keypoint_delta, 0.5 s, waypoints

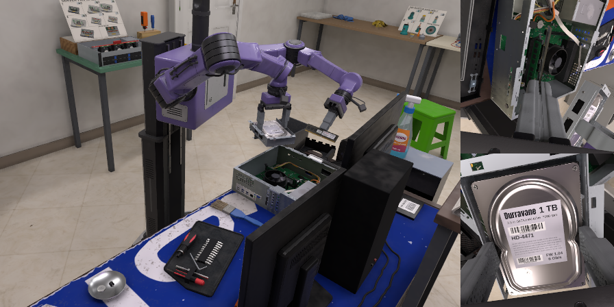R 193 561 1231, 0 100 0, -94 0 -35, 89. L 402 579 1281, -48 71 -51, -47 -70 -54, 1. Base. Camera 1532, 3 49 87, 100 -7 0

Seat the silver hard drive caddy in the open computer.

R465492419495500400508500599 L499500500503503503499496498 B500500500
